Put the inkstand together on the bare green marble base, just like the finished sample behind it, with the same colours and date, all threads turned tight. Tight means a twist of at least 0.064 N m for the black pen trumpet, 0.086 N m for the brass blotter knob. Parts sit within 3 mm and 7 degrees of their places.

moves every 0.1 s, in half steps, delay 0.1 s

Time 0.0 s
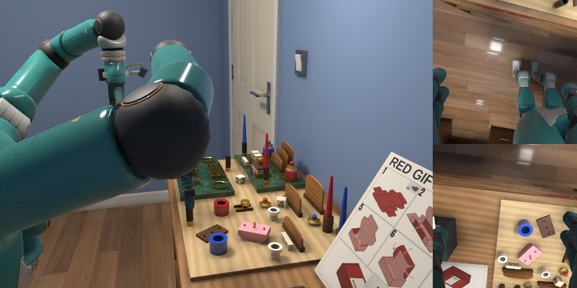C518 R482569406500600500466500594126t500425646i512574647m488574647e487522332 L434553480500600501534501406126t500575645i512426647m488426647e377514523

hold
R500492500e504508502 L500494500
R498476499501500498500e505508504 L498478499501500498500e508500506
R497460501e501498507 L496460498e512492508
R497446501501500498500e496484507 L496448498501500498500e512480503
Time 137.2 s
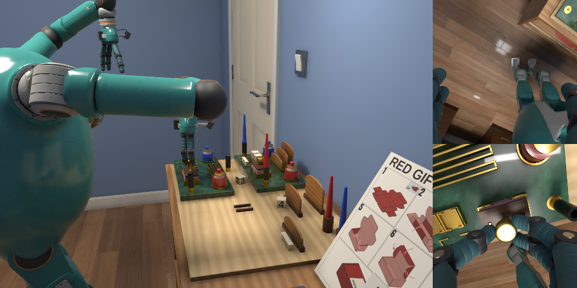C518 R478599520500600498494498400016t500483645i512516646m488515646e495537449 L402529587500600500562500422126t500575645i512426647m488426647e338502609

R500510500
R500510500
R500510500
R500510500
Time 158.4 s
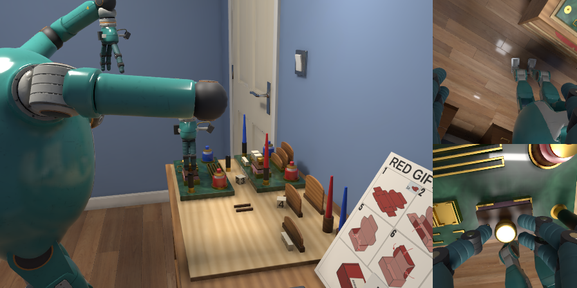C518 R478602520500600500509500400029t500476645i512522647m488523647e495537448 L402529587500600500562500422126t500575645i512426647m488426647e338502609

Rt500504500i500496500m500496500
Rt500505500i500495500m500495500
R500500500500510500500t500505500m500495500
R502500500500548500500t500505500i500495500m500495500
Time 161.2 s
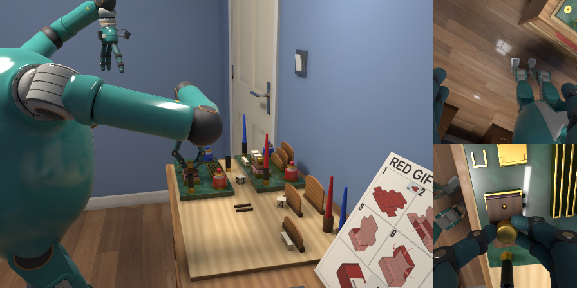C518 R477603519500600500600500501016t500483645i512515646m488517647e492552447 L402529587500600500562500422126t500575645i512426647m488426647e338502609

R500500502500610500500
R500500502500610500500e494514503
R500500502500602500500
R500500500500564500500
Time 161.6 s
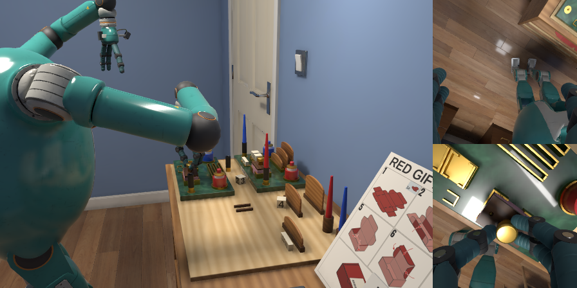C518 R478603520500600500569500427016t500483645i512515646m488517647e491556447 L402529587500600500562500422126t500575645i512426647m488426647e338502609

hold
R498500500500504500500
hold
hold
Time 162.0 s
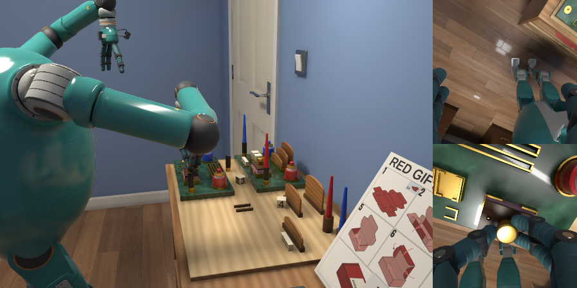C518 R478603520500600500553500415016t500483645i512515646m488517647e490557447 L402529587500600500562500422126t500575645i512426647m488426647e338502609

R500500500500498500500t500509497i500494498m500491497
R500500500500490500500t500503499i500498499m500497499
R500500500500454500500t500499500i500501500m500501500
R500500498500414500500t500498500i500502500m500502500
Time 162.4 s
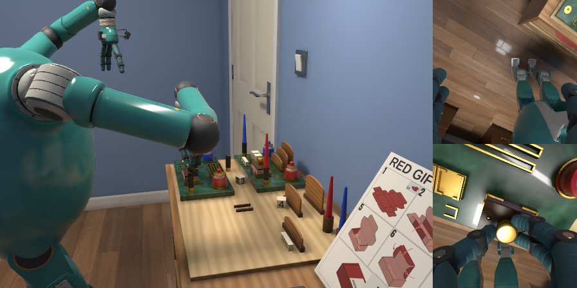C518 R477603520500600500560500420017t500483645i512516646m488517647e490557447 L402529587500600500562500422126t500575645i512426647m488426647e338502609

R500500498500394500500t500497500i500503500m500503500
R500500498500390500500t500496500i500504500m500504500
R500500498500390500500t500495500i500505500m500505500
R500500498500390500500t500497500m500503500e507476495
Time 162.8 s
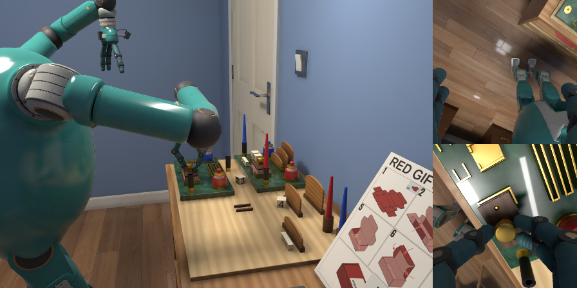C518 R477603519500600500599500485024t500479646i512519646m488521647e491553447 L402529587500600500562500422126t500575645i512426647m488426647e338502609

R500500498502390500500i500503500m500501500
R500498498502390500500
R500500498500390500500
R502500498500392500500
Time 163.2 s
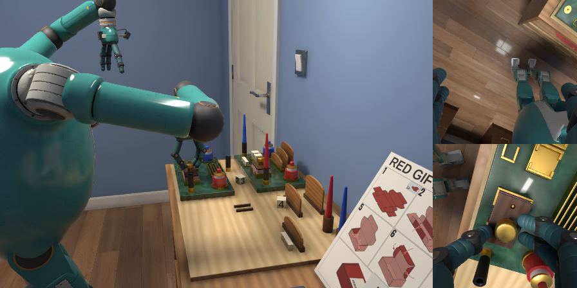C518 R477603519500600500577500563029t500477646i512522647m488523647e493549446 L402529587500600500562500422126t500575645i512426647m488426647e338502609

R504500500500392500500
R502500500500390500500
R502500500500390500500
R502500500500390500500
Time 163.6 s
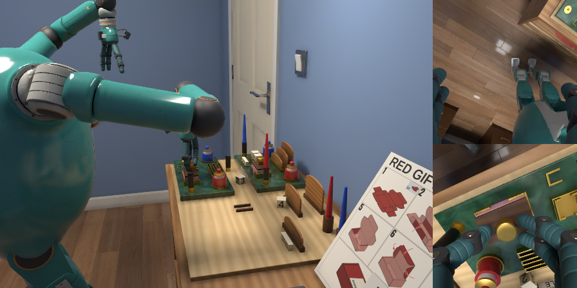C518 R478603519500600500506500600029t500477646i512523647m488523647e493546446 L402529587500600500562500422126t500575645i512426647m488426647e338502609

R502500500500390500500e504482500
R500500500500390500500
R500500502500390500500
R500500502502390500500
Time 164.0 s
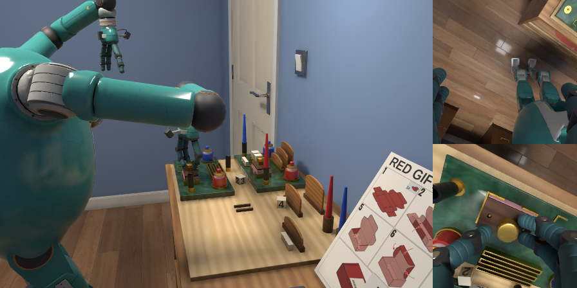C518 R478602519500600500431500572029t500477646i512523647m488523647e494543447 L402529587500600500562500422126t500575645i512426647m488426647e338502609

R502500502502390500500
R502500500500392500500
R500500502500390500500
R498500502500390500500
